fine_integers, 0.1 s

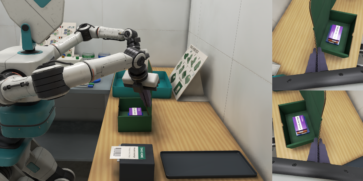R 561 -136 154, 27 48 -83, 89 -46 3, 2. L 569 155 155, 25 -50 -83, -91 -41 -3, 2. Camera 431 -1148 564, 7 94 -33, 100 -7 3
56075,-13622,15382,-23513,-14505,-7327,241,56885,15527,15538,23015,-15082,7236,241

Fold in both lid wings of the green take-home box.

56199,-13305,15484,-24826,-12784,-7969,312,56866,14960,15632,24342,-13402,7910,310
